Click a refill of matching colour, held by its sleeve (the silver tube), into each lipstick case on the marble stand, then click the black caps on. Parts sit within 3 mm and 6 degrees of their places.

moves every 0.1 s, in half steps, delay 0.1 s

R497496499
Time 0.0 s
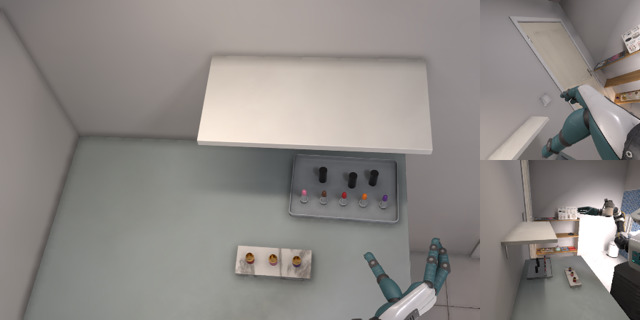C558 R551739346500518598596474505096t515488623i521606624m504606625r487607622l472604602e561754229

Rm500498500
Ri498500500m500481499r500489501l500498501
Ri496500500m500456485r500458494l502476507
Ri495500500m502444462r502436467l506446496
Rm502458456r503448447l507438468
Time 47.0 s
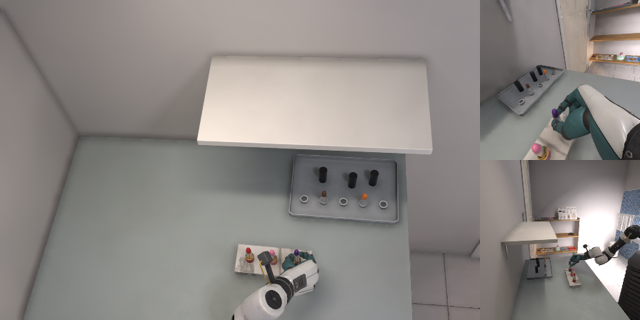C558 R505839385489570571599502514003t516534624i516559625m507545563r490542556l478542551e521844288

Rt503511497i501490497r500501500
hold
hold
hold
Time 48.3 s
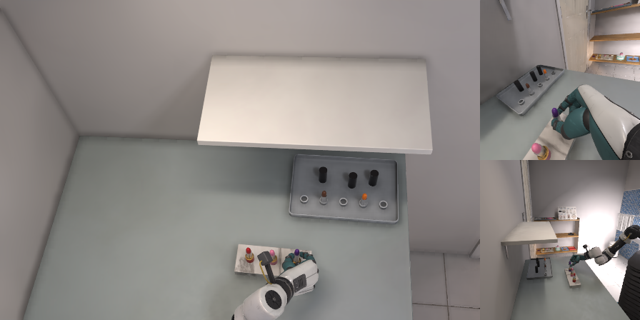C558 R505840385489570571599502514003t517535624i517559626m507545563r490543556l478542551e521845287

R499528498t505540477i507460474
R499524498t505540477i505460474r500500499l501500500
R499520498m500500499l500500499
R499526498
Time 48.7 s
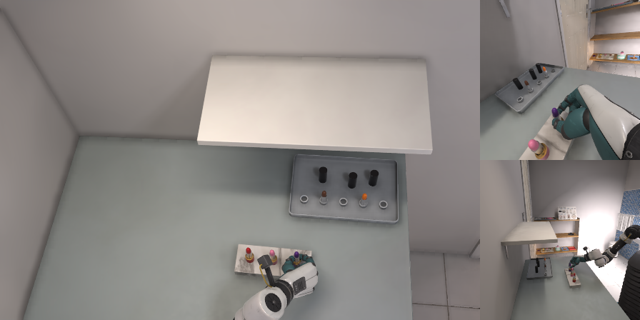C558 R505843385489569572599501514000t516536623i517559625m507545564r490543557l478542552e520846285

R502528499
R502528499
hold
hold
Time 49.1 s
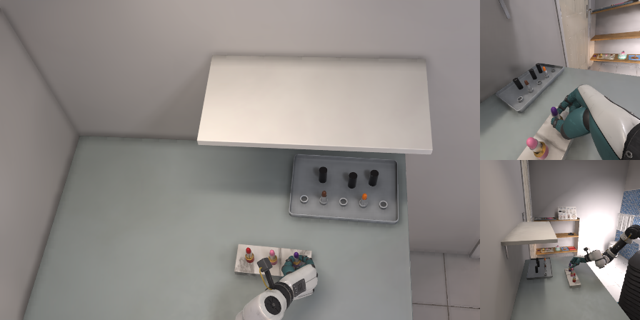C558 R505844385489568573599501514000t519537623i517559625m507545563r490543556l478542551e520846284

R501514502
R501504502
R501496502
R501490502
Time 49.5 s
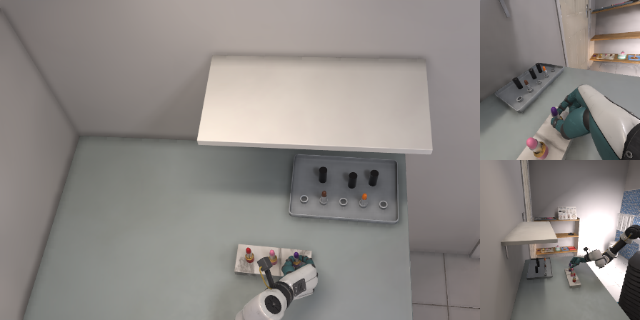C558 R505844385489569571599501514001t518536623i516559625m507545563r490543556l478542551e520846284

hold
R500492500
hold
hold
R502496499t502522491i504477490
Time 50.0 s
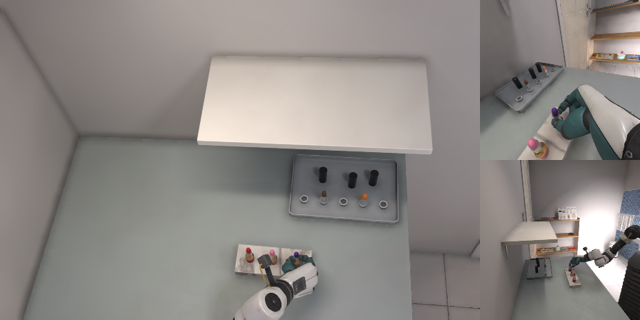C558 R505843385489570571599502514000t517536623i516559625m507545563r490543556l478542551e520846285

R502498499t501500500i500499500
Rt500498500i499502500
R500498500t500497500i499504500
Rt499490500i499510500m500500502r500499502l500500501
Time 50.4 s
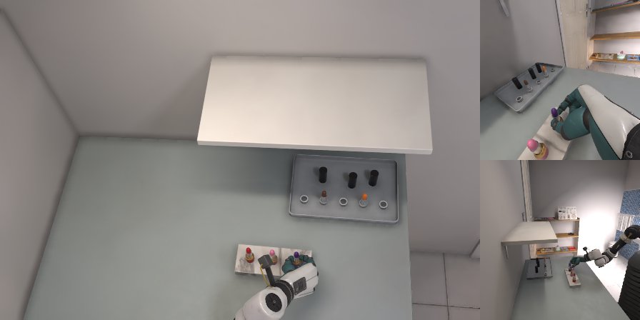C558 R505843385489570571599502514006t517532624i516561625m507545563r490543556l478542551e520846285

Rt498490500i499510500m500497504r500498504l500500503
Ri500506500m500499507r500499503l501498505
Rt499498500i500501500m500500506r500499506l501497504
Rm500501506l501498504
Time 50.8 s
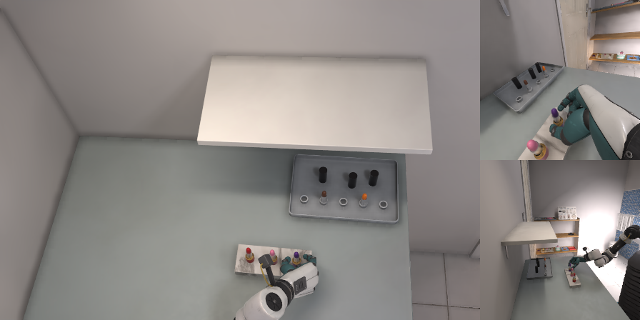C558 R505844385489570571599502514019t516523624i515570625m507543569r490541560l478540556e520846285

Rm500500505r500499504l501499504
Rm500500502l500500503
R496488502t500498500i500502500m499500502r500500502
R495470509
